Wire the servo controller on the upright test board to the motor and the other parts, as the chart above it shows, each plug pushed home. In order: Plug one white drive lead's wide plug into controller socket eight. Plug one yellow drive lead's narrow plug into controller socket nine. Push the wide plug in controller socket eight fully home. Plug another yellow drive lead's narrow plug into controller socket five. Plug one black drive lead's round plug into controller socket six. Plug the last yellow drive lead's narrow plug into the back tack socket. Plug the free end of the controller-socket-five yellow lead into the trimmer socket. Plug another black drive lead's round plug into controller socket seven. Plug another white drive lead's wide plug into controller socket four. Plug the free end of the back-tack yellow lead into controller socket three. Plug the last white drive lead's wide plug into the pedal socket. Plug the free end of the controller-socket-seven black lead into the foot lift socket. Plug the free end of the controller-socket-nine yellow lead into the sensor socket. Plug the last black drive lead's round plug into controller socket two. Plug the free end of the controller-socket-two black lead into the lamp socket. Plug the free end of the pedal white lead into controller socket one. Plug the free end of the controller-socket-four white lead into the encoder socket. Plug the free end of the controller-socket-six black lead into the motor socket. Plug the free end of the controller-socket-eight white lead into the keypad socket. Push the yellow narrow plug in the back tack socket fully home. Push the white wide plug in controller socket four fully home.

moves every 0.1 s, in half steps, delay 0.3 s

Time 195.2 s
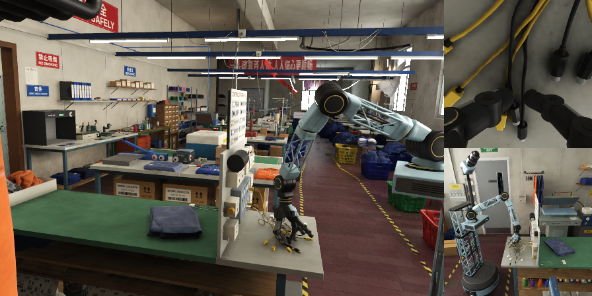C508 R584668614506598484592500539013t500481675i530624657m500518678r470624657e614497582

R501500502
hold
R500498500
hold
hold
hold
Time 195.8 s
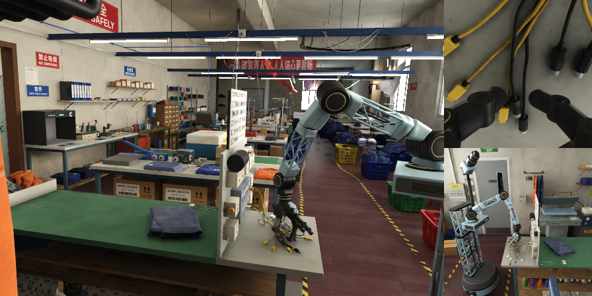C508 R584665614507598484592500539024t500475676i530624657m500523678r470624657e615495581

R500498500
hold
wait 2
R499502494502502504500m500498500
R499502487503504507500t500504499i500498501m500494498r500498502
R499502477508508514500t500501500i500500499m500499500r500501500
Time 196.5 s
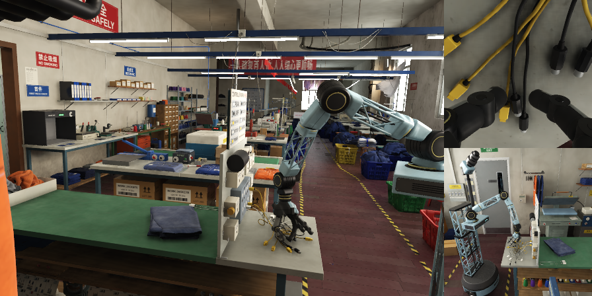C508 R584664614507598484592500539024t500475676i530624657m500523678r470624657e615495581

R498504470512512517500t500504499i500498501m500495498r500498502
R500502474511510515500t500500501i500502499m500502501r500500499e510478493
R501500482508508509500t500499501e507486497
R500500491504504505500r500503497e504492500
Rr500503497
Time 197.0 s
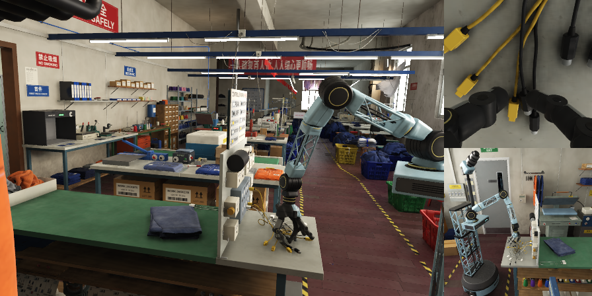C508 R583665608495599491594508533017t500478675i530623658m500518677r470622659e617490581

Rr500503497
Rm500501500r500503497
R500500500500498500500r500503497
R504500500500488500500r500503497
R509502500500476500500r500506495
R511502500500472500500r500507494
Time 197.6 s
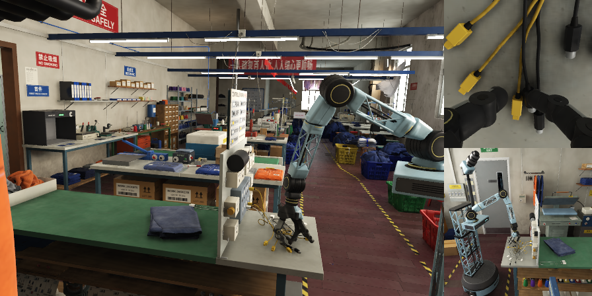C508 R583665607492599493594510531022t500476676i530625657m500521678r470619662e617489581

R511502500500472500500r500507493
R513502499500472500500r500503497
R509504500500480500500r500502498
R504508500500490500500r500503497
R502512499r500504496
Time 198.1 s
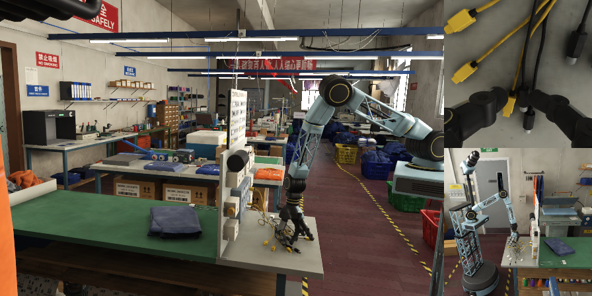C508 R585666607494599492587510549022t500476676i530625657m500522678r470623658e617488584

R502512499
R500510500
R500500500r500503497
hold
hold
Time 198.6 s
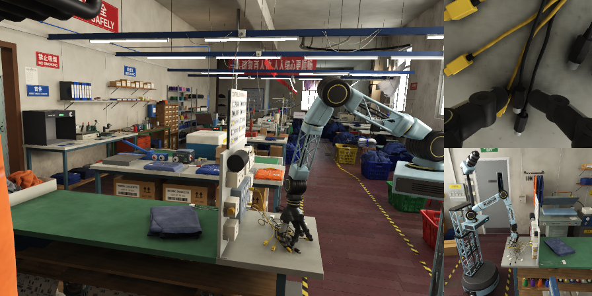C508 R586668607495599491581510557022t500477676i530625657m500522678r470622660e616490587

Rr500503497
hold
hold
R501494502r500503497
R501490502
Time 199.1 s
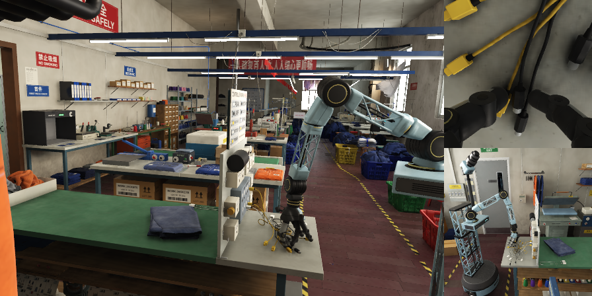C508 R586668607495599491581510557022t500477676i530625657m500522678r470620661e617489587

R500488500r500503497
R502488499r500503497
Rr500503497
Rr500503497
hold
R500500500r500505496
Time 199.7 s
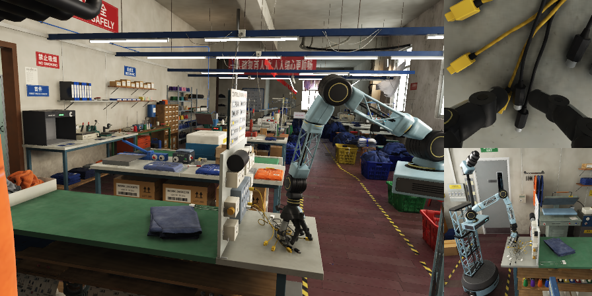C508 R586666607495599491581510557022t500476676i530625657m500522678r470618663e618488586

R500498500
R500490500r500506495
R500478500r500505496
R500464500r500504496
R499454498
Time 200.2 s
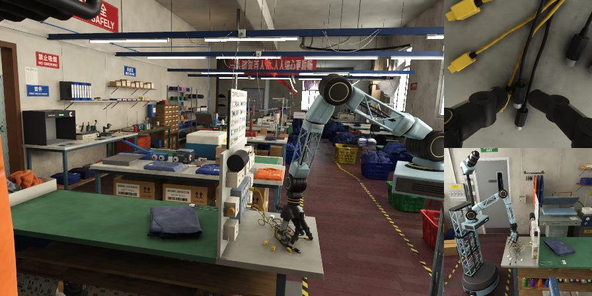C508 R586665607495599491581510557022t500476676i530625657m500522678r470620661e618487585

R493458488498500501500
R483470477494498501500
R470484461489498500500
R460494448486498502500
R455500441485498505500e493512499
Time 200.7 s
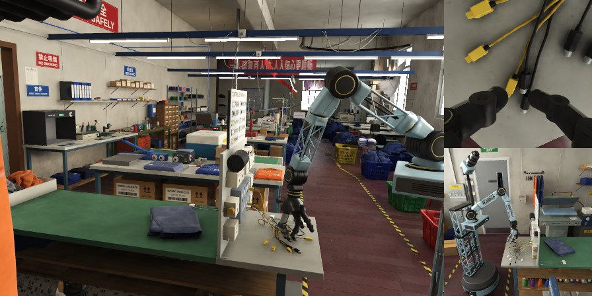C508 R585655604494599489581511557022t500476676i530625657m500522678r470624657e622480581

R455502441485498505500
R456500440484498503500
R455500441483498505500
R456502445485498505500
R460504448485498505500
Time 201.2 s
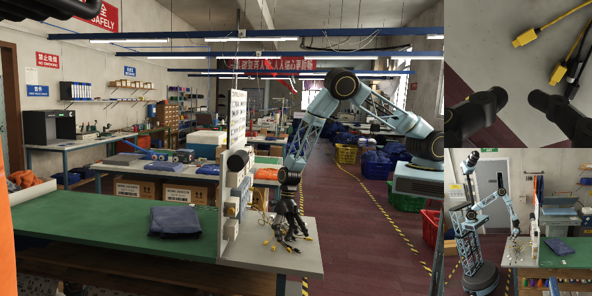C508 R573654589492597476580520557022t500476676i530625657m500522678r470624657e621482580

R472514462
R484522479495500502500
R495524493496500502500
R497520499
hold
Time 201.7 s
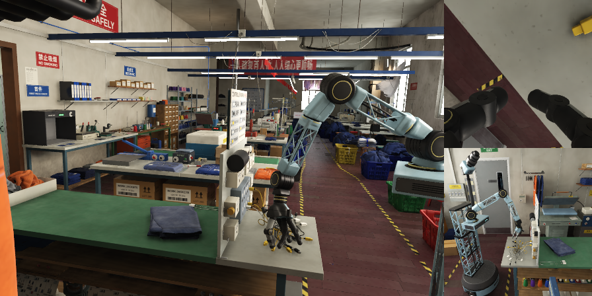C508 R565657577490594466578528555022t500476676i530625657m500522678r470624657e618488582

hold
R503500501
hold
hold
R501504502
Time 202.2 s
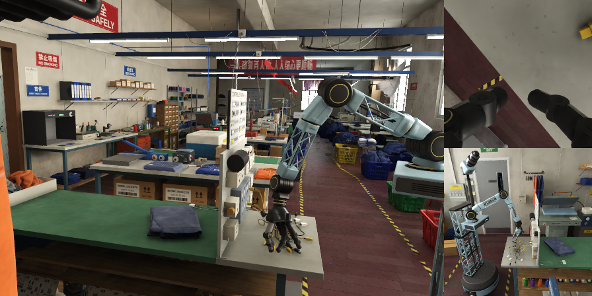C508 R564660577490593465578529555022t500476676i530625657m500522678r470624657e617490583

R501508502
R501510502e497510497
R500508500e497508497
R500506500e497506499
R500506500i500499501e496506502
